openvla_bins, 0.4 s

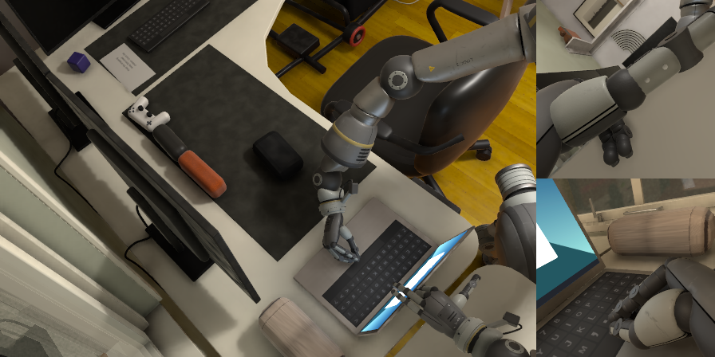R 210 189 1284, 69 72 10, -63 66 -41, 0, tips 12 35 104, 18 42 106, 3 41 105, -9 36 98, -16 40 89. L 299 234 1058, -31 2 95, 64 75 19, 0, tips 104 -16 34, 16 -26 80, 4 -26 77, -11 -93 101, -30 -101 75. Camera 1252, -18 -50 -85

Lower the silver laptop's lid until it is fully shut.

131 130 127 128 128 128 0 128 128 128 128 128 128 128 128 128 128 128 128 128 128 128 88 93 152 124 133 126 0 128 128 128 128 128 128 129 126 131 128 128 128 128 128 128
